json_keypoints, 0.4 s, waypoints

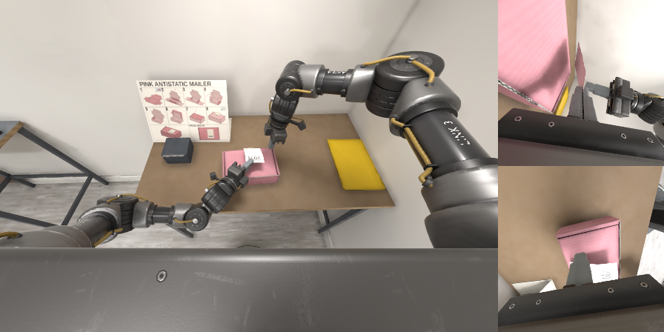R 571 -93 155, -1 10 -99, -99 -10 0, 0. L 495 -5 141, 82 -55 -17, 14 -10 98, 0. Base. Head 0 57. Camera 120 0 700, 54 0 -84, 0 -100 0
{"right": {"points": [572.4, -106.0, 274.3, 580.7, -92.4, 155.0, 560.8, -94.5, 155.0]}, "left": {"points": [396.9, 61.3, 162.1, 496.5, -5.6, 151.3, 493.5, -3.6, 131.4]}, "base": [0.0, 0.0, 0.000], "head": [0.001, 1.001]}

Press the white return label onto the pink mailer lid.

{"right": {"points": [563.3, -74.3, 265.3, 571.7, -60.8, 146.0, 551.8, -62.8, 146.0]}, "left": {"points": [394.5, 61.3, 133.8, 494.0, -5.7, 122.9, 491.1, -3.7, 103.1]}, "base": [-0.1, 0.0, 0.000]}
